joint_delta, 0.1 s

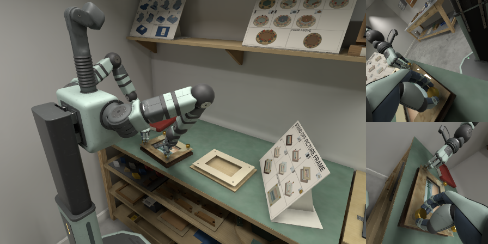R joints 118 40 19 134 -3 20 -90, 350 -130 930, 1 0 -100, 51 86 1, 19, tips 12 23 104, 20 55 105, 5 53 104, -9 36 47. L joints 120 12 12 114 -19 -18 -106, 367 85 931, 0 2 -100, 29 96 2, 21, tips 13 -21 104, 20 -54 106, 5 -55 105, -8 -35 49. Torso joints 826. Base. Camera -343 -886 1617, 66 61 -43, 68 -74 -1

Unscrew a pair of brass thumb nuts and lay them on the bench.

R513464496418503271340485t502516495i499491497m500495498r500500500 L506555508593517708639485t501491498i499506498m500504498r500499500 B500500500
